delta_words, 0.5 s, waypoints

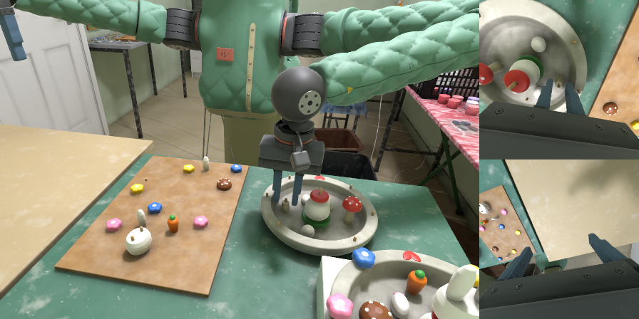R -448 110 561, 0 100 0, -97 0 25, 110. L 95 363 467, 0 100 0, -97 0 25, 25. Camera 406, 0 51 86, 100 -1 0

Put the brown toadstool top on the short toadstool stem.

R right 0 tipaway 0 L left 40 up 25 away 24 ccw 16 open 21
